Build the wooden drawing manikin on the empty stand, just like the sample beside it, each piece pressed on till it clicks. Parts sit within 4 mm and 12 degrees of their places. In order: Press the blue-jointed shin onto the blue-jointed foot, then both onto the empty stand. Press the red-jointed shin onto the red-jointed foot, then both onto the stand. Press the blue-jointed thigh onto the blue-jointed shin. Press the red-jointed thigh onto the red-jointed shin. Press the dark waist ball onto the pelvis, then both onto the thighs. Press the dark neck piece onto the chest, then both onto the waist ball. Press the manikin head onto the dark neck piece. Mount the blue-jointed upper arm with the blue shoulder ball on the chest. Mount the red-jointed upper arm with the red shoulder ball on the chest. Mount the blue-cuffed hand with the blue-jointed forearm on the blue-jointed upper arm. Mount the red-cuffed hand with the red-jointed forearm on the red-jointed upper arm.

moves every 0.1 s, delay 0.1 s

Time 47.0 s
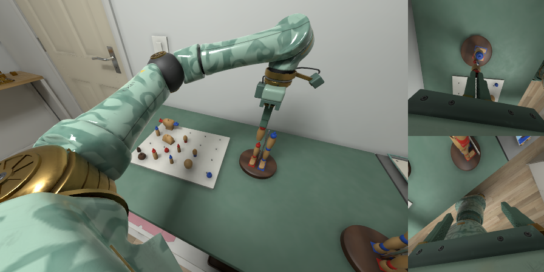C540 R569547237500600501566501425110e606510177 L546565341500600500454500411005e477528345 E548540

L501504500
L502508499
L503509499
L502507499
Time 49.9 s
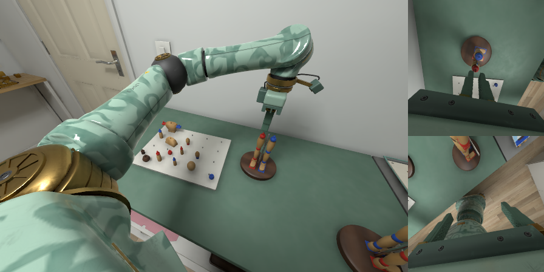C540 R572546239500600501566501425110e607511178 L550569342501600500454501411013e479530346 E548540

R499471499e491472495 L500472500e500470491
R499476500e493476496 L500476499e500475492
R500480500e494478497 L499480499e500479493
R500479500e493476496 L500478500e500477492
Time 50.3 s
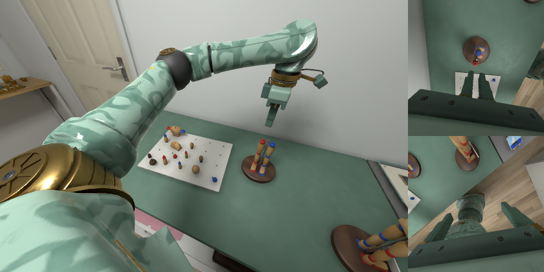C540 R575545242500600501566501425110e606508179 L553567345501600500454501411013e482526345 E548540

R500478499e493476496 L500478500e500477492
R500480500e494478497 L499480500e500479493
R500480501e494478497 L500481500e500480493
R500479500e494477497 L500480500e501479493
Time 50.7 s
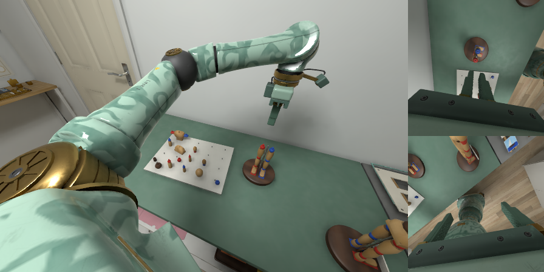C540 R579546245500600501566501425110e607509180 L556568348501600500454501411013e485527345 E548540

R500479500500500500500e494477497 L500480500e502479493
R501482500e495479497 L500482500500500500500e502481493
R501489500e497483498 L500489500e502487495
R501495501500500501500 L500496500
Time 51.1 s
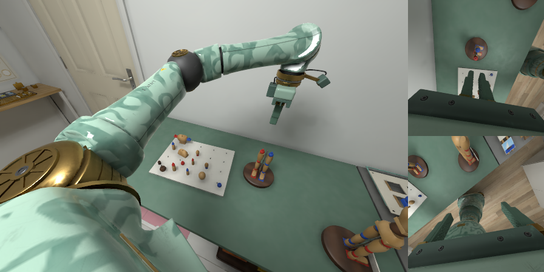C540 R582547248500600501566501425110e608509182 L560569351500600500454500411013e489528344 E548540

R500499500 L500500500500500500500
hold
hold
hold
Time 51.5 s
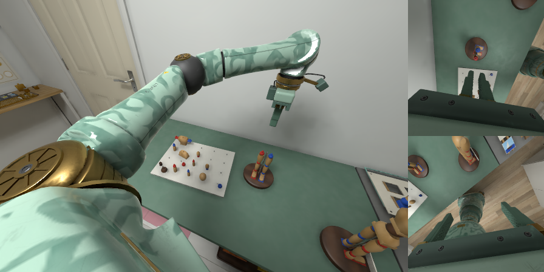C540 R583549249499600501566501425110e608509182 L560572352500600500454500411013e490529344 E548540

L489501500500498500500
L478507500500496500500
L464515501500494500500
L453522501500492500500
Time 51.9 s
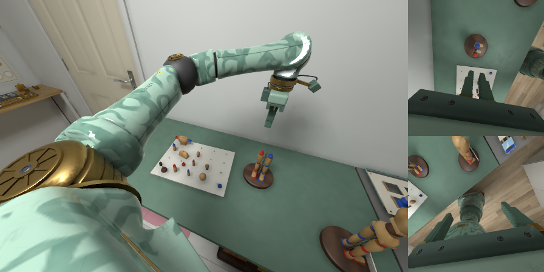C540 R582549249499600501566501425110e608509182 L555574352500600500457500410013e485529346 E548540

L446527502500491500500
L444530501499491501500
L444530501499491501500
L445529501500491501500
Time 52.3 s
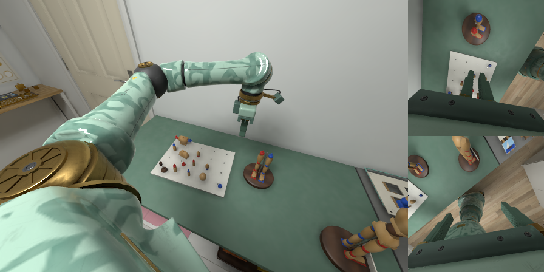C540 R582549249499600501566501425110e608509182 L533585353500600500469500405013e464535351 E548540

L445528501500491500500
L444529501500491500500
L445529501499491501500
L444529501500491501500
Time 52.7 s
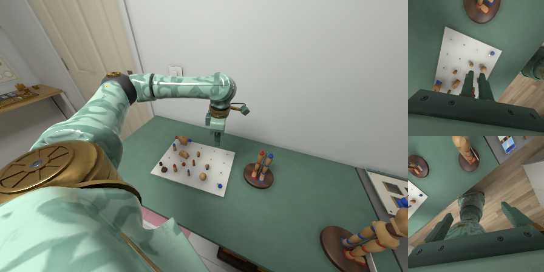C540 R582548249499600501566501425110e608509182 L511597354501600501481501402013e441541350 E548540

L444529501500491501500
L444529501500491500500
L444529501500491500500
L444529502500491501500
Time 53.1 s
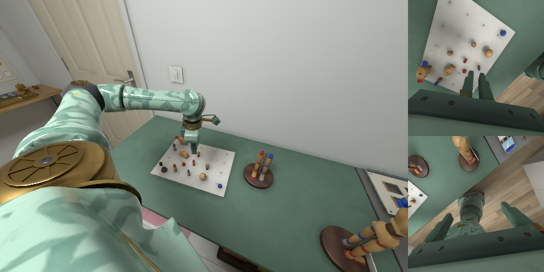C540 R582548249499600501566501425110e608509182 L488610355501600500494500400013e420543342 E548540

L445529502500491501500
R500500500 L445529501500491500500e467495472
L447527501500492500500e471497473
L451526501500492500500
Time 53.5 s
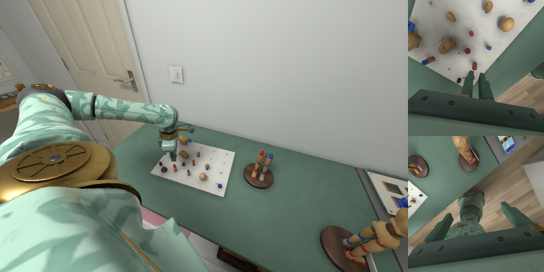C540 R582548249499600501566501425110e608508182 L465622356500600500507500400013e405541331 E548540

L463523501501494501500
L476519500501496501500
L490513500
L498507500500499500500
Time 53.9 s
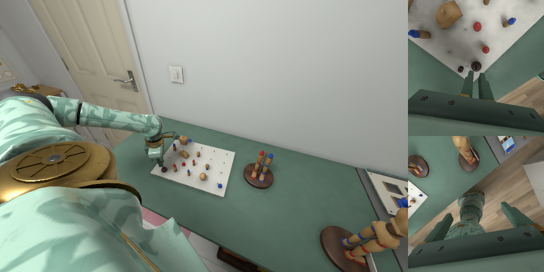C540 R582548249499600501566501425110e608509182 L452631356500600500515500401013e398541324 E548540

L501504500
L501502500
hold
hold
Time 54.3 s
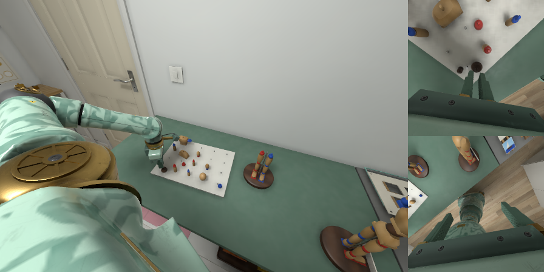C540 R582548249499600501566501425110e608509182 L452633356500600500515500401013e399541325 E548540

hold
L503502500
L506504500
L506505500
L503506500
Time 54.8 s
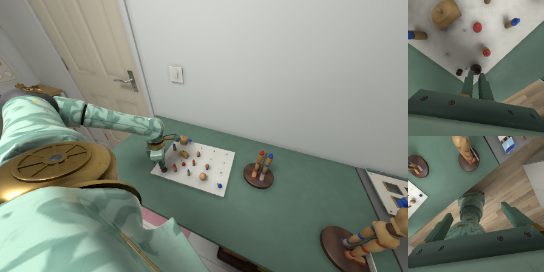C540 R582548249499600501566501425110e608509182 L454634356500600500515500401013e400541326 E548540

L500508500
L499509499
L500508499
L500505500
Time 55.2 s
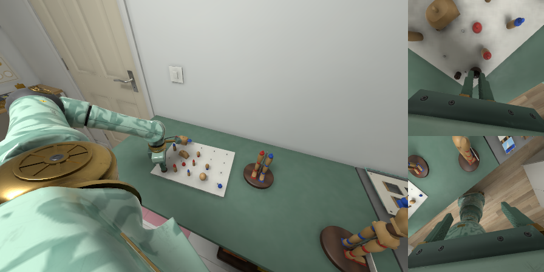C540 R582548249499600501566501425110e608509182 L454637356500600500515500401013e402542328 E548540

L500502500
hold
L500500499500500500487
hold
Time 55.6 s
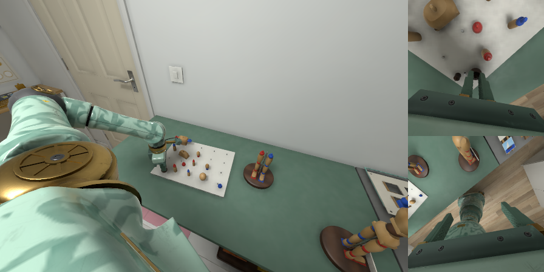C540 R582548249499600501566501425110e608509182 L454639357500600500515500401013e402542328 E548540

hold
L500500500
L500499500
L500492500
L501484501
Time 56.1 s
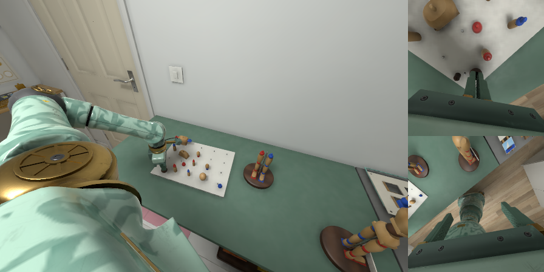C540 R582548249499600501566501425110e608509182 L454639356500600500515500401005e402542328 E548540

L507478509500496500500
L514477518500493500500
L523477529500490500500
L529479536500489500500
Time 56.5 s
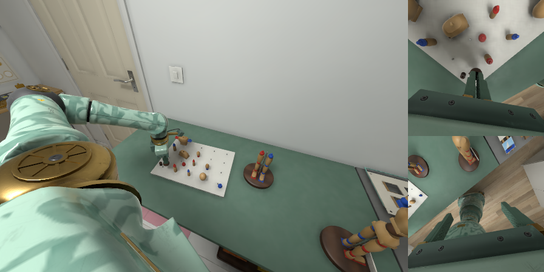C540 R582548249499600501566501425110e608509182 L457631360500600500520500402005e402542328 E548540

L531479538500488500500
L529482535500489500500
L523489528501491500500
L516497520501493500500
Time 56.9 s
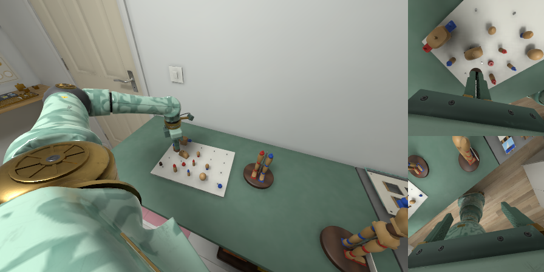C540 R582548249499600501566501425110e608509182 L470622376500600499537499407005e412544337 E548540

L508504511
L503508504
L501508500
L501506499
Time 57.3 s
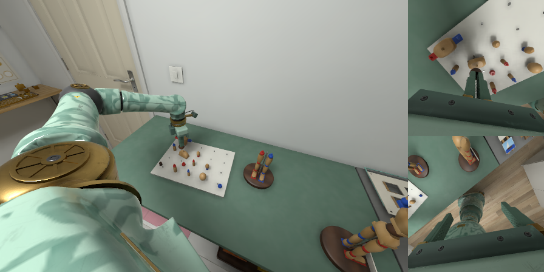C540 R582548249499600501566501425110e608509182 L474624380500600500541500409005e418545341 E548540

L501504500
hold
hold
hold
L501504500
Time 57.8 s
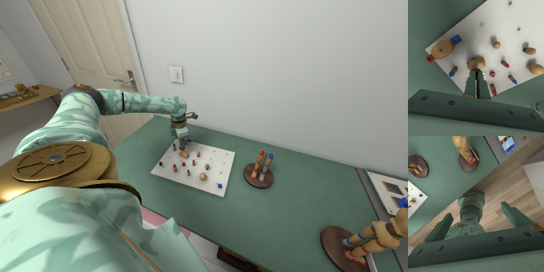C540 R582548249499600501566501425110e608509182 L474625380500600500541500409005e419546341 E548540

L502508501
L503510501
L502509501
L501510500
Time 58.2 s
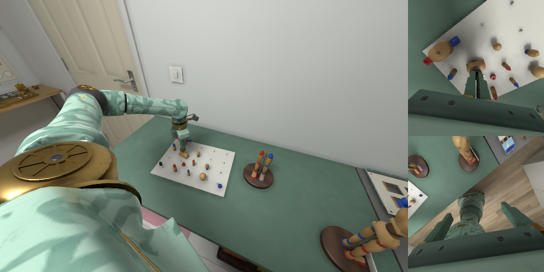C540 R582548249499600501566501425110e608509182 L475628381500600500541500409005e420546342 E548540

L499511500
L499512500
L499514500
L499514500
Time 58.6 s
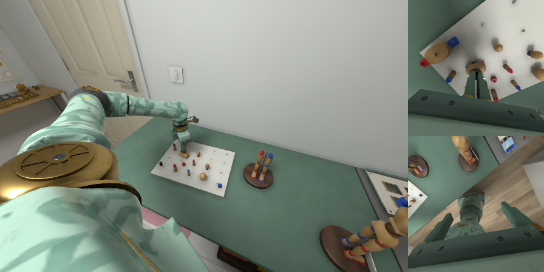C540 R582549249499600501566501425110e608509183 L475631382500600501542501409005e421548343 E548540

L499511500
L499500500
L501485499
L510470496500499500500
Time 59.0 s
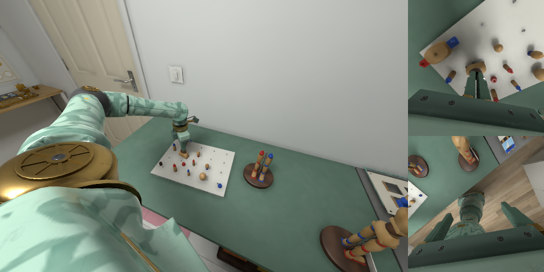C540 R582549249499600501566501425110e608509182 L475630381500600500541500409005e421547342 E548540

L522461491500498500500
L538465486e517493510
L550471484500498500500
L555474483500498500500
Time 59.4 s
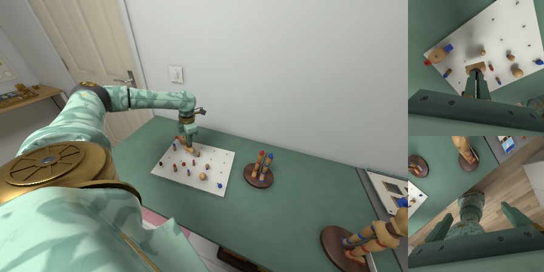C540 R582548249500600501566501425110e608509182 L484618378500600500543500410005e423545344 E548540

L555475481499498500500
L555474481499498500500
L556474481500498500500
L556475482500498500500
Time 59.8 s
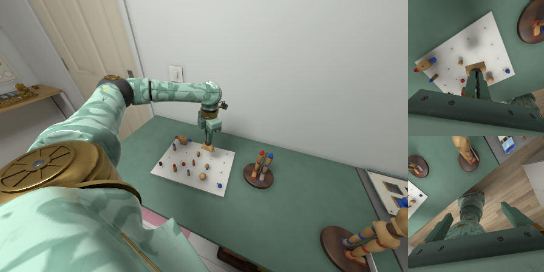C540 R582548249500600501566501425110e608508182 L509606369500600500546500411005e438542349 E548540

L555475481500498499500
L555475481500498499500
L554475481500498500500
L555475481500498500500e552481495
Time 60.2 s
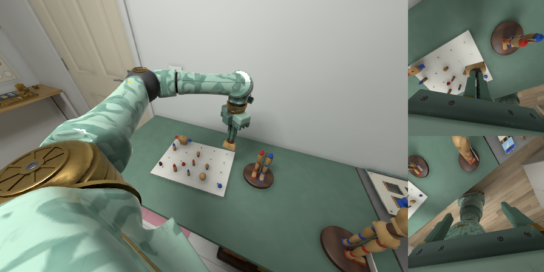C540 R582548249500600501566501425110e608508182 L532595361500600500549500413005e458538352 E548540

L554475482500498499500e552483492
L553475482501498499500e551486488
L550478482500498499500e550489485
L541484486500498499500e541491485
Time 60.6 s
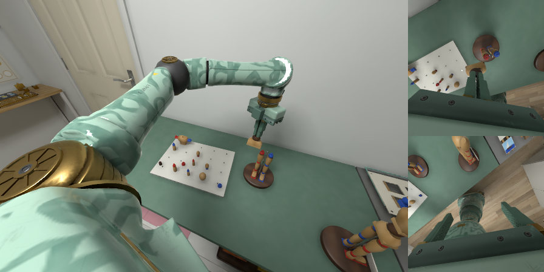C540 R582548248499600501566501425110e608508182 L554585353499600500551500414005e479531348 E548540

L529494490
L516504495
L506508499
L500509501
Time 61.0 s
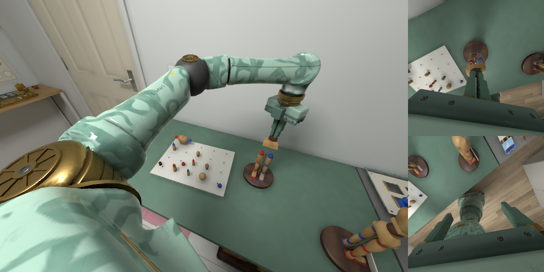C540 R582548248499600501566501425110e608508182 L564583349500600500553500415005e492529343 E548540

L500506501
hold
L500501500
L500501500
